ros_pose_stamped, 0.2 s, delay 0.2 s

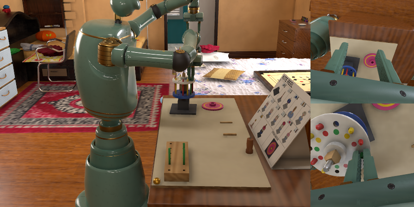R 440 1 201, 0 2 -100, 96 -26 0, 7. L 462 345 374, 1 0 -100, 99 -11 1, 52. Base. Camera 382 -1775 730, -7 93 -35, 100 6 -3
right_pose: {position: {x: 0.4399, y: 0.0012, z: 0.2012}, orientation: {x: -0.794, y: -0.607, z: -0.006, w: 0.005}}
right_gripper: {position: 0.0065}
left_pose: {position: {x: 0.4624, y: 0.3447, z: 0.3744}, orientation: {x: 0.747, y: 0.665, z: 0.001, w: 0.003}}
left_gripper: {position: 0.0516}
base: {forward: 0.0000, left: 0.0000, turn_left: 0.000}

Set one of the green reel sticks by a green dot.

right_pose: {position: {x: 0.4394, y: 0.0011, z: 0.1997}, orientation: {x: -0.795, y: -0.607, z: -0.006, w: 0.005}}
right_gripper: {position: 0.0215}
left_pose: {position: {x: 0.4623, y: 0.3445, z: 0.3744}, orientation: {x: 0.747, y: 0.665, z: 0.001, w: 0.003}}
